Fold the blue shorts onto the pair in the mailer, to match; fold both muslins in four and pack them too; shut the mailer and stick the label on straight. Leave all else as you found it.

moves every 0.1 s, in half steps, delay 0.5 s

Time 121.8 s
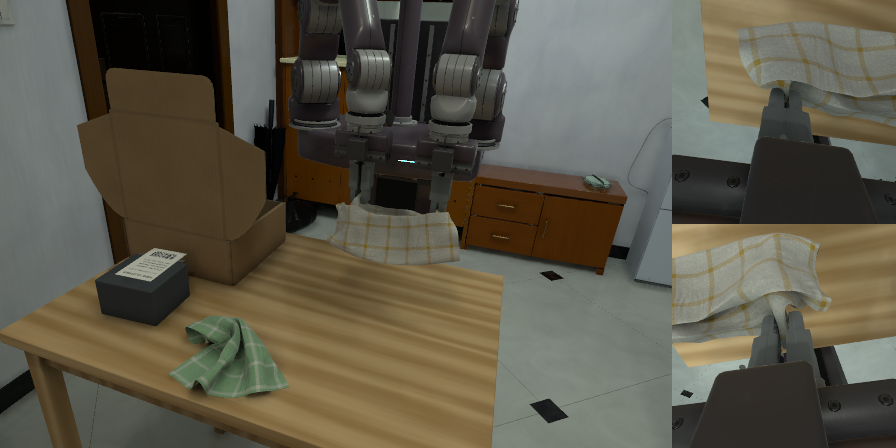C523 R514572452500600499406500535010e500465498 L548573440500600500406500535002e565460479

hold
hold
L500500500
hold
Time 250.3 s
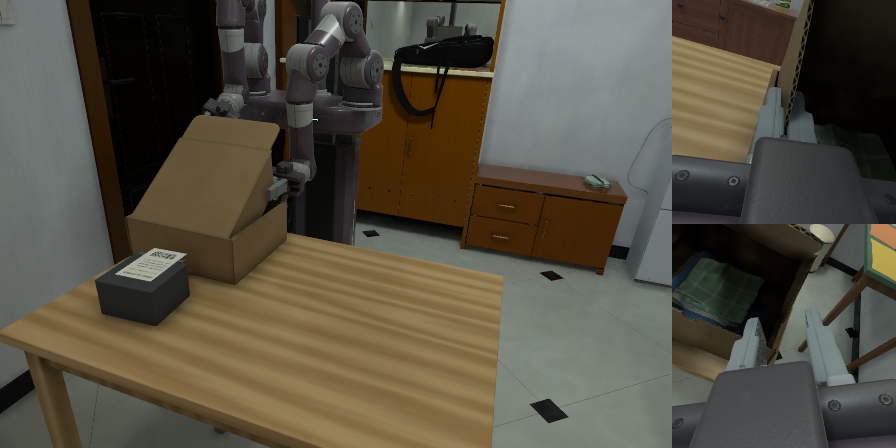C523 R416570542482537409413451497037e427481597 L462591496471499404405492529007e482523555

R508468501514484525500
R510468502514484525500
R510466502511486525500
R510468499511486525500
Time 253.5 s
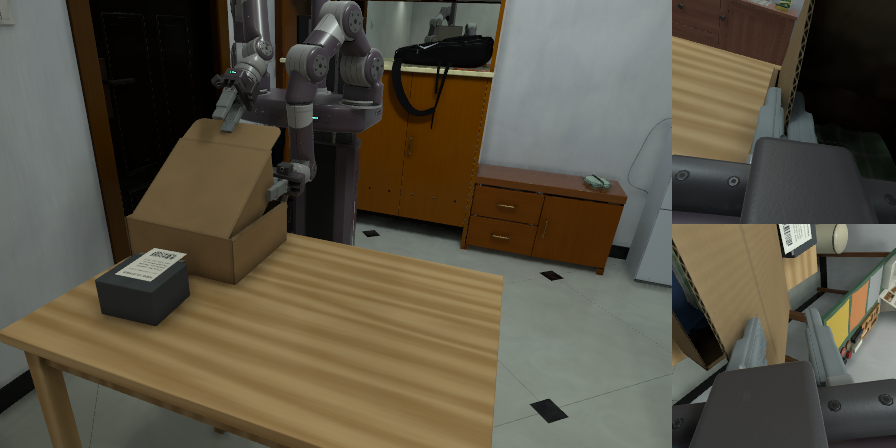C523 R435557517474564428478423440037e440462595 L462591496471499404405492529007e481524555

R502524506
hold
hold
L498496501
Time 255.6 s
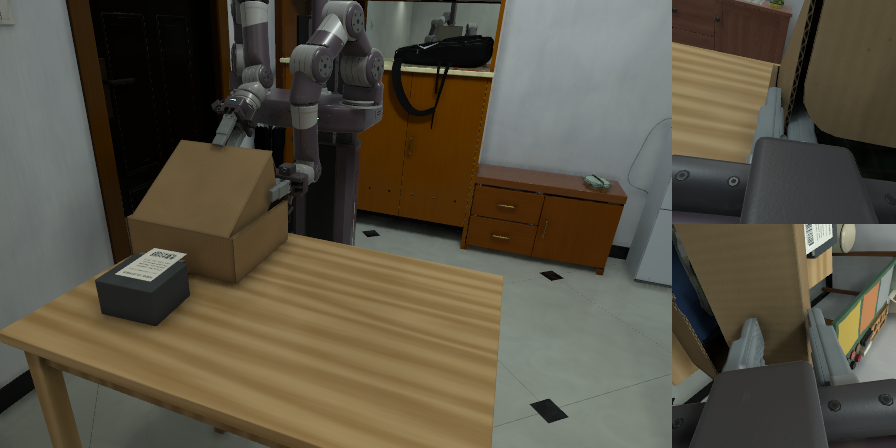C523 R434572514474564428478424440042e442472584 L463592495467500406406497533007e484523553

hold
hold
R497506497
R495508494500500500503
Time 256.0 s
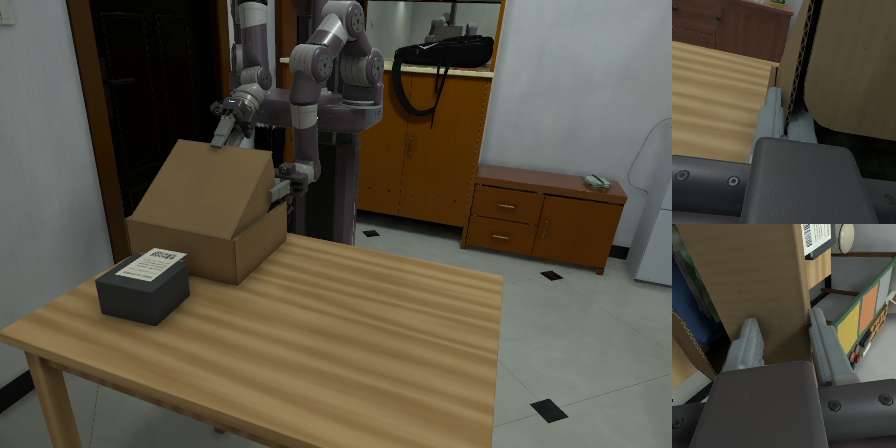C523 R433572512473564428478423440042e442473583 L463592495467501405405497533007e484523553

R496508493
R495506491
R495508491
R496508493
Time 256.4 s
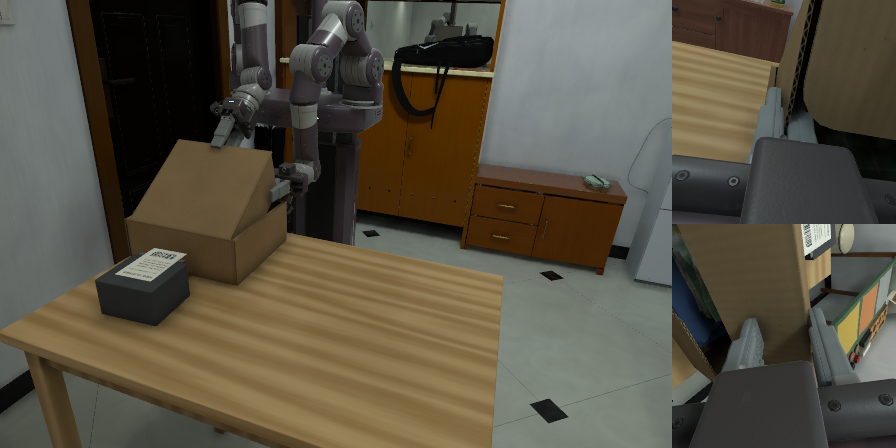C523 R433572512473564428478423440042e442473583 L463592495467501405405497533007e484523553

hold
hold
hold
hold
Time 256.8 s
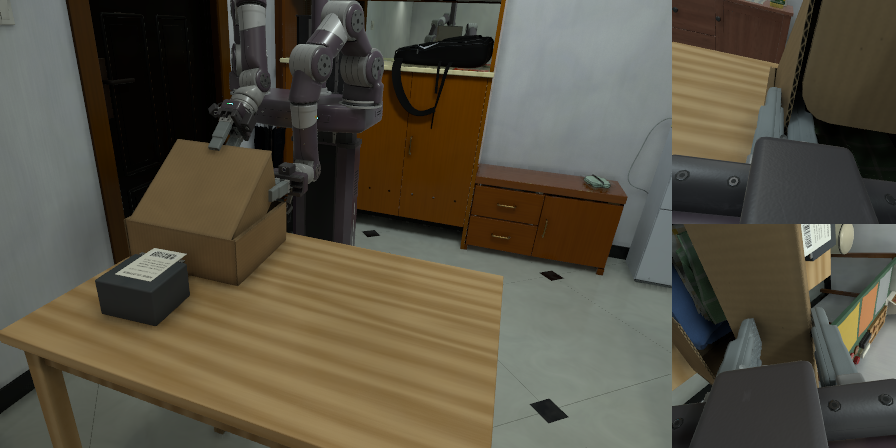C523 R433573510474564428478423440046e442474581 L463591495468500405405498532007e484523553

L500498506500502500503
hold
L501498504500502503512
hold
L501500504500500500500
L507500523
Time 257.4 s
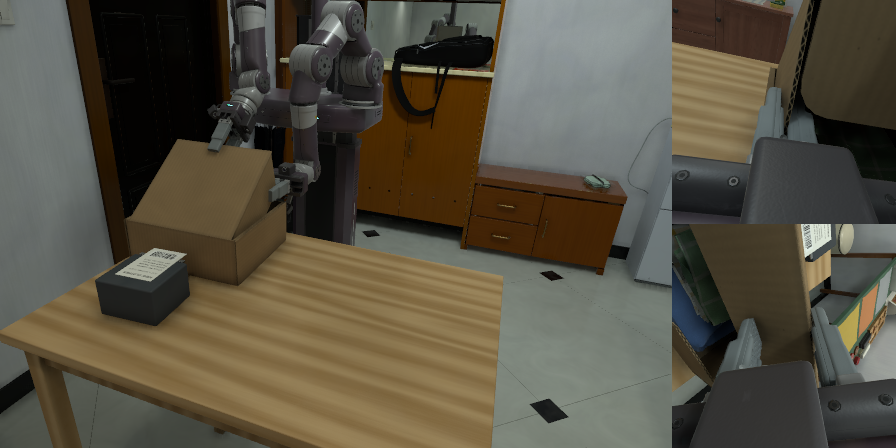C523 R433574510473564428478423440046e442474581 L463591495468500405405498532007e484523553

L515500545
L518500555
R498498501 L517500557
L518502555
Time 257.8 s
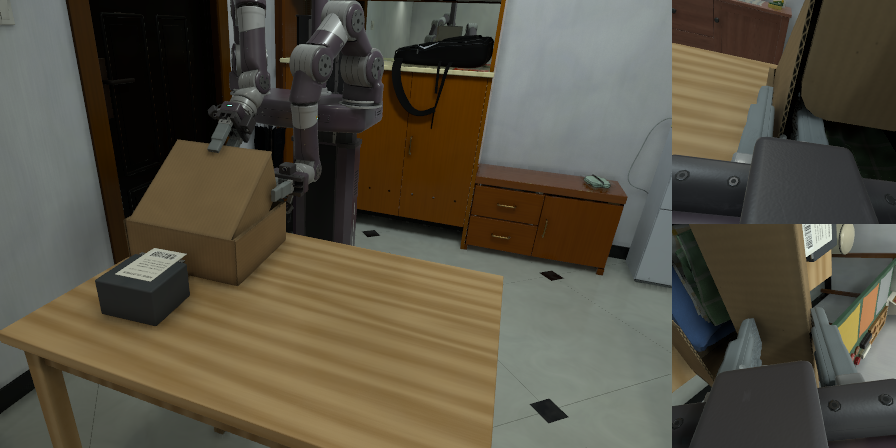C523 R433574510474564428478423440046e442475581 L463591495467499406406497533020e484523553

L523498551500500500500
L538486526507500496500
L556474497516500491500
L565468484521502490500
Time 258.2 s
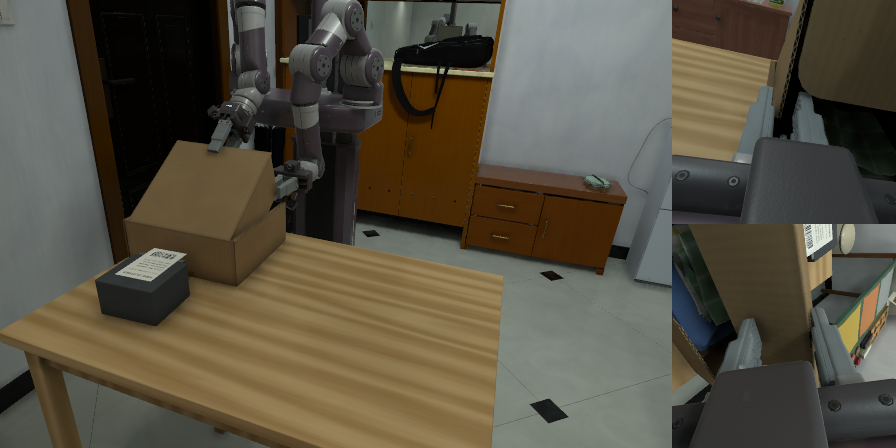C523 R433574510474564428478423440046e442475581 L466591503467500406406497533020e483523556

L567466482521502490500
L565464481521502490500
L561466485518502490500
L539476490510500494500
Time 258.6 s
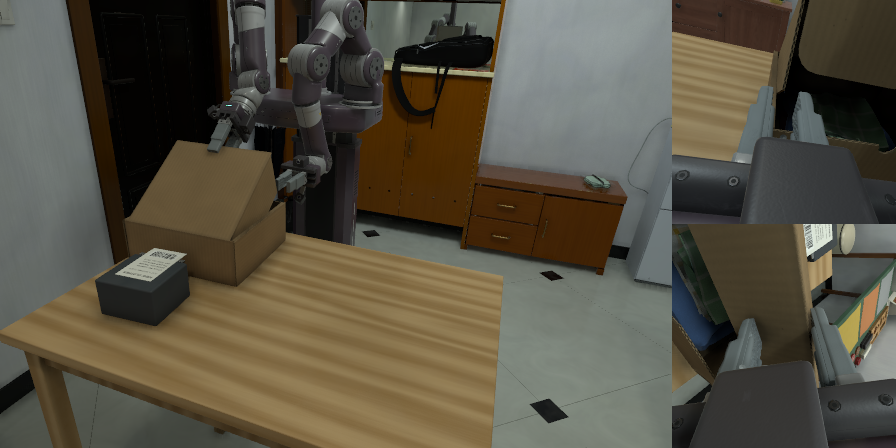C523 R432574510474564428478423440046e441475581 L473590512467505406406498533020e487518557

L513490497503500497500
hold
hold
hold
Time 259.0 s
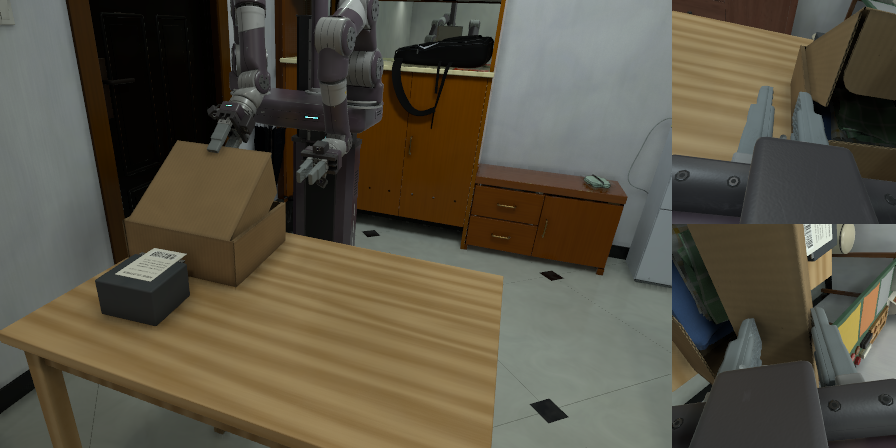C523 R432574510474564428478423440046e441475581 L487583509466522409406499535020e505501552

hold
hold
hold
hold
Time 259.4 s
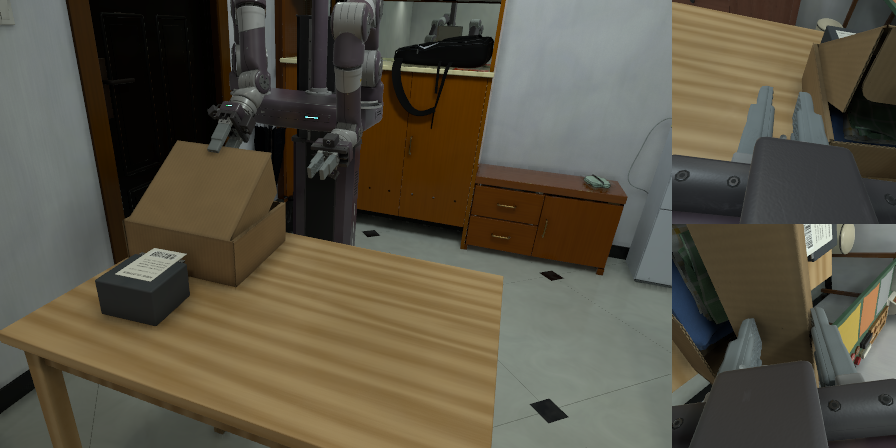C523 R433574510474564428478423440046e442475581 L490581508466526409406500535020e507499552

R498508504496502501500
R502518509490502503500
R502522511488500505500
R503522510487498503500
R503524510487500503500
R503524510485500505500
R502524509487500506500
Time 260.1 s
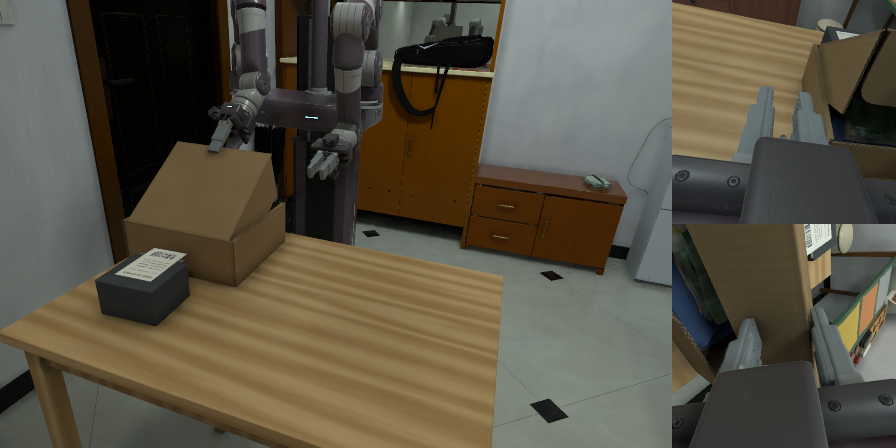C523 R433576511472562426478421442046e443477580 L490581508466526409406500535020e507499552

R502522509488500505500
R502522509487500503500
R502524509487500503500
R501524507487500503500
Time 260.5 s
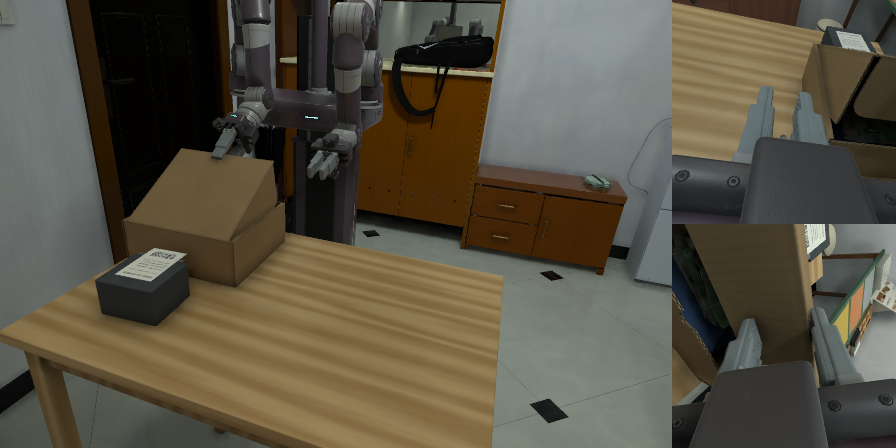C523 R433580512471555421481416449046e445481578 L490581508466526409406500535020e507499552

R501524507488500505500
R501524507488500505500
R501522507487500503500
R500512506491500502500
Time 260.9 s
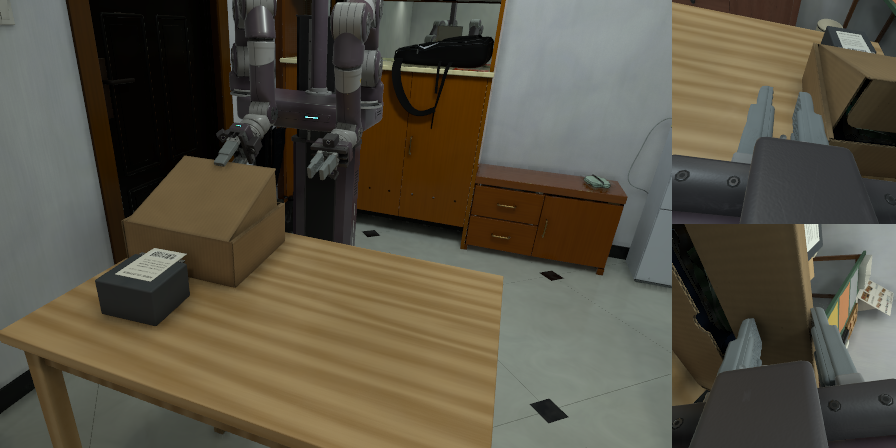C523 R434585514469545416484411458046e449491574 L490581508466526409406500535020e507499552

hold
Re507504486
hold
hold
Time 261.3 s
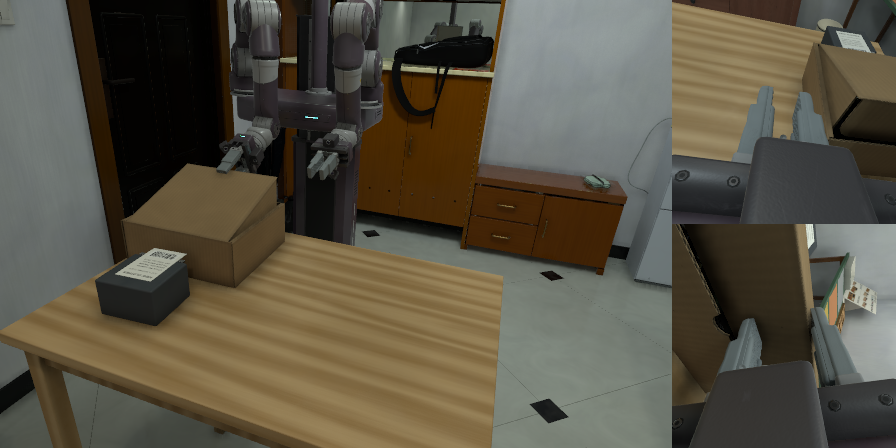C523 R434591515468537413487407466046e451501571 L490581508466526409406500535020e507499552

hold
hold
R500500503506500498500
R500500503515500495500
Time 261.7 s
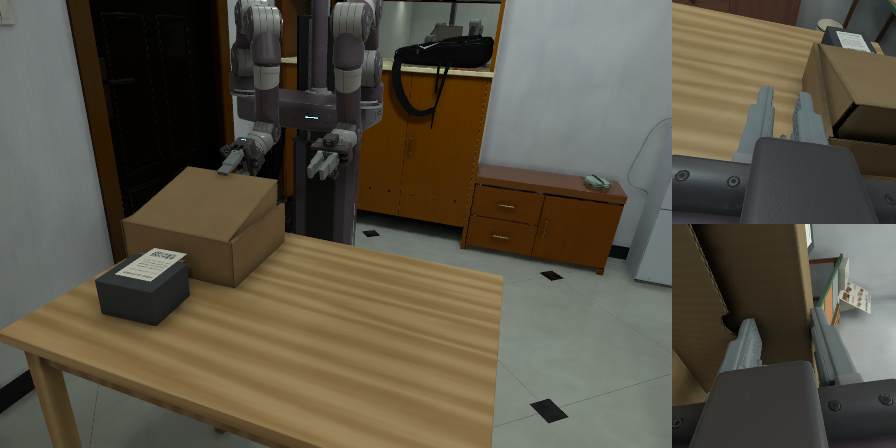C523 R435591516468536412487407467046e452502570 L490581508466526409406500535020e507499552

R500500506519500494500
R500498506520502493500
R501500507525502492500
R502504509531500490500
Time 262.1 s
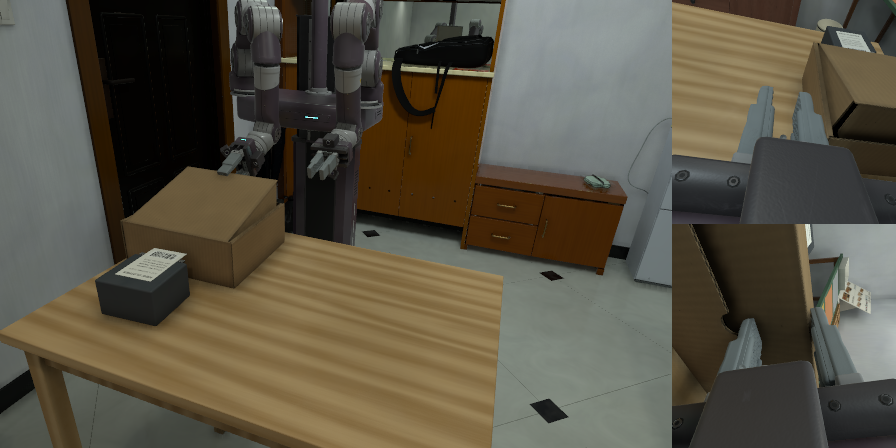C523 R435591516468537413487407465046e452501570 L490581508466526409406500535020e507499552

R502508511532500488500
R502514511531500487500
R502520511523500490500
R502522509515500495500
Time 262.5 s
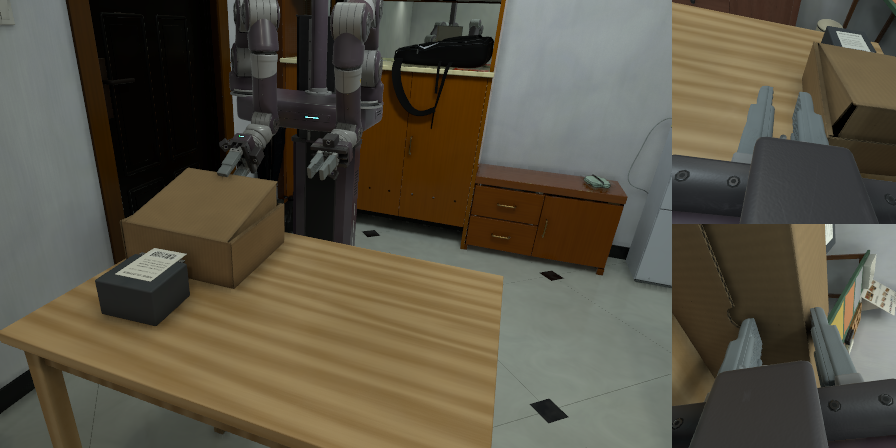C523 R435592517470552420482415451045e449493572 L490581508466525409406500535020e507499552

R502524509
R501524507502500499500
R502522506
R501518504
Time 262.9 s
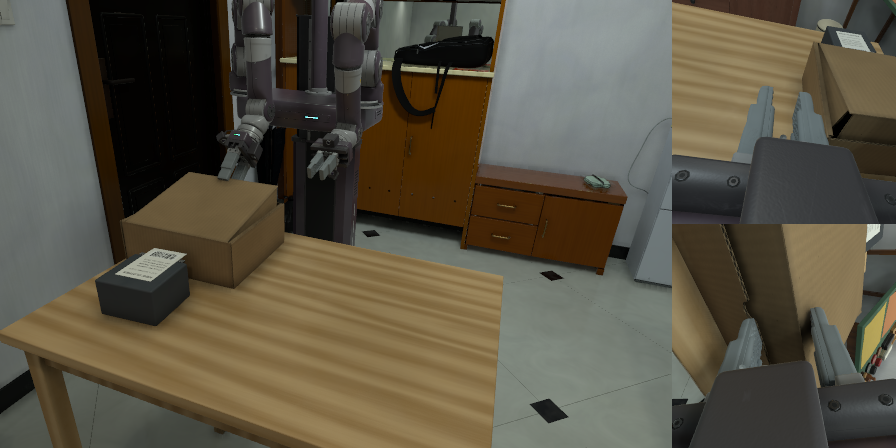C523 R435594518475569432476427436045e446487573 L490581508466525409406500535020e507499552

R500514503
R500512503
hold
hold
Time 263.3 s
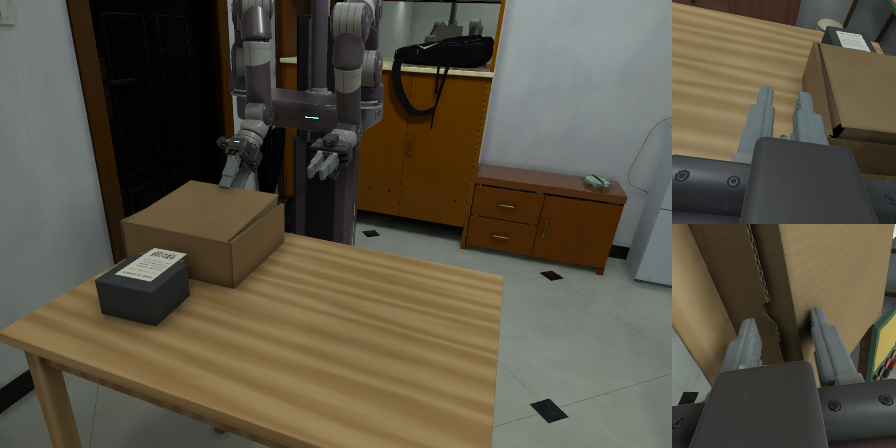C523 R436600519476572435475431433045e446491571 L490581508466526409406500535020e507499552

hold
R498504501
R498510501
hold
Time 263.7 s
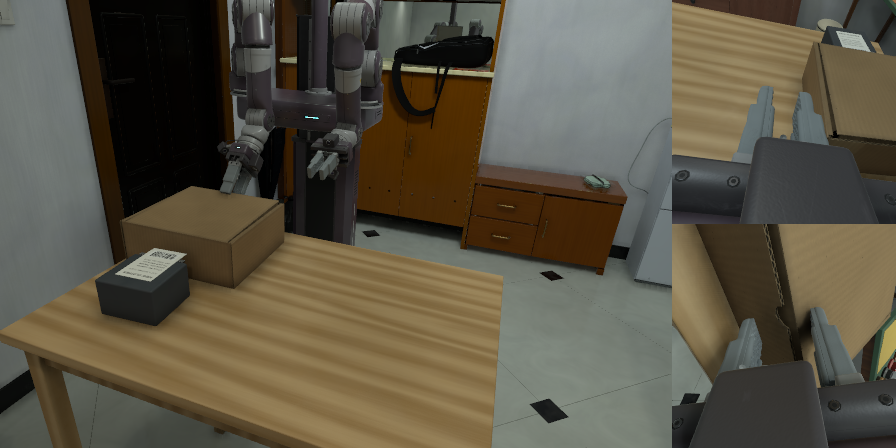C523 R436603519476572435475430433045e447493570 L490581508466526409406500535020e507499552

hold
hold
R500502503
R500504503
R500504503
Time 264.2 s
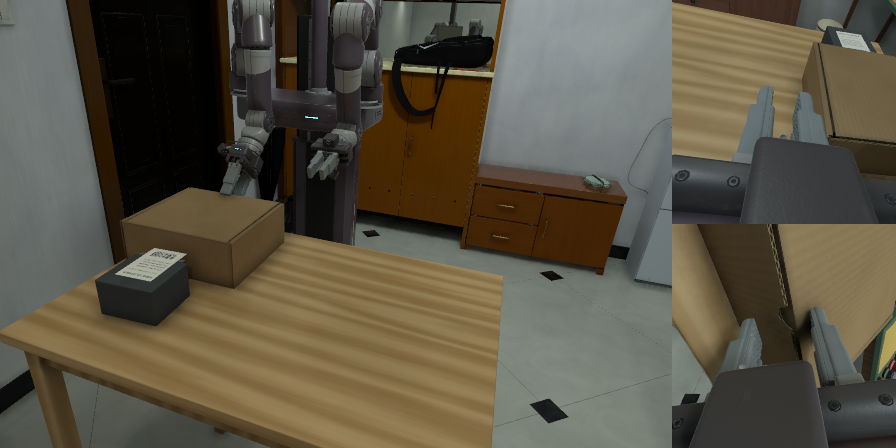C523 R436604519476572435475430433045e447494569 L490581508466526409406500535020e507499552

hold
hold
R500502503
R500504503
R498504501
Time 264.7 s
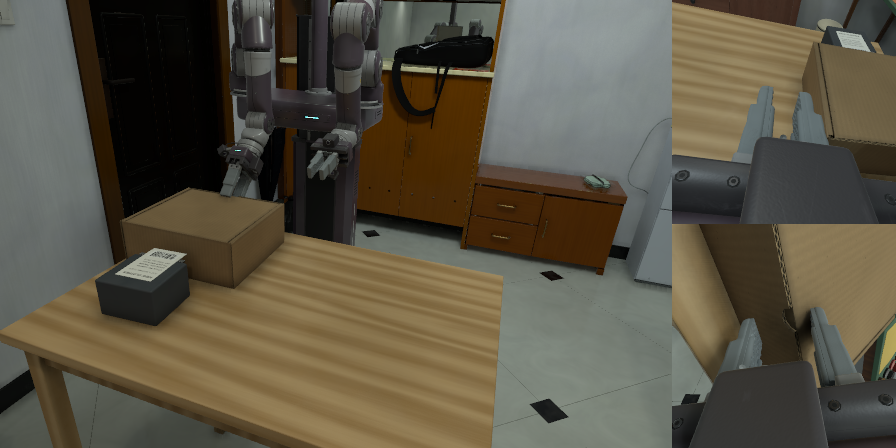C523 R436605519476572435475430433045e447495569 L490581508466526409406500535020e507499552

R498500501
hold
hold
hold
R498470501500500500497
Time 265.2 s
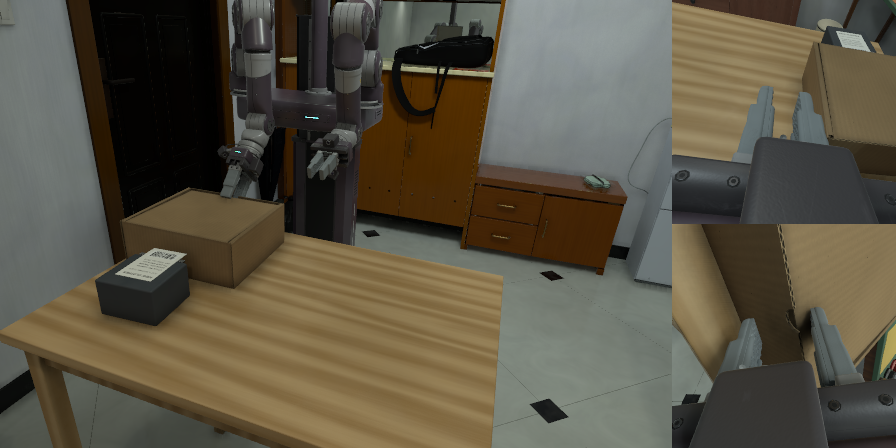C523 R436606520476572435475430433045e447496569 L490581508466526409406500535020e507499552

R498446501
R500456503
hold
hold
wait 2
